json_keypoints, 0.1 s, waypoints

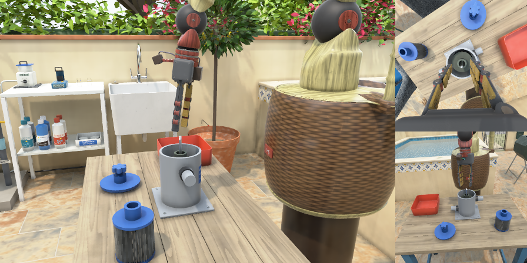R 475 -11 1053, 14 -1 -99, -30 -95 -3, 50. Camera 549 844 1291, -14 -94 -30, -99 15 0
{"arm": {"points": [458.4, -9.9, 1171.5, 485.3, 21.9, 1053.7, 464.3, -44.7, 1051.6]}}

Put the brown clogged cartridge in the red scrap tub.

{"arm": {"points": [464.2, -8.8, 1157.8, 481.2, 24.3, 1038.5, 460.5, -42.5, 1037.5]}}
